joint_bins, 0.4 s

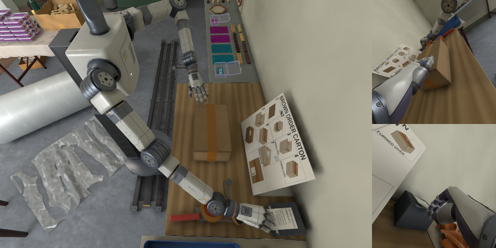R joints 38 30 13 27 -30 23 43, 724 -616 887, 75 -23 -62, 59 -18 79, 2, tips 15 36 125, 21 53 126, 4 53 126, -13 51 122, -27 52 109. L joints 88 44 -125 116 39 -6 34, 432 39 910, 8 -27 -96, -28 92 -28, 30, tips 56 -104 74, 27 -144 97, 5 -154 102, -18 -145 97, -40 -123 85. Torso joints 761. Base. Camera 428 -714 1719, -5 56 -82, 100 2 -5

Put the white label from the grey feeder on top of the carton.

86 140 119 191 134 99 159 0 129 134 126 127 122 126 128 126 126 128 127 128 128 127 128 128 128 127 127 128 129 128 78 128 128 128 128 128 128 128 128 128 128 128 128 128 128 128 128 128 128 128
